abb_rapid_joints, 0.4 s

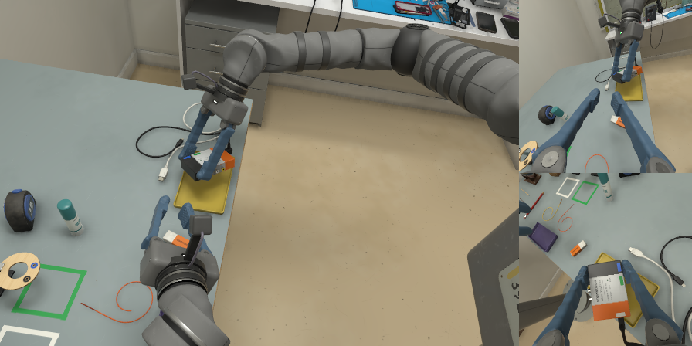R joints 48 65 -55 91 -97 71 -51, 571 -330 881, 26 56 -79, 72 -65 -22, 64. L joints 35 14 -48 102 -144 53 -56, 553 -157 958, 39 -85 -35, -86 -20 -46, 24. Camera 400 174 1500, 4 -64 -77, -97 -20 11
T_ROB_R: MoveAbsJ [47.8,64.6,-54.8,90.5,-96.9,70.8,-51.2], vmax, fine, tool0;
T_ROB_R: g_MoveTo 64.0;
T_ROB_L: MoveAbsJ [35.0,13.6,-47.9,102.5,-143.5,53.1,-56.3], vmax, fine, tool0;
T_ROB_L: g_MoveTo 24.1;

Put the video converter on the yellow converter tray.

T_ROB_R: MoveAbsJ [52.8,61.1,-59.2,85.7,-98.5,80.7,-75.3], vmax, fine, tool0;
T_ROB_R: g_MoveTo 51.8;
T_ROB_L: MoveAbsJ [35.0,13.6,-47.8,102.5,-143.4,53.1,-56.3], vmax, fine, tool0;
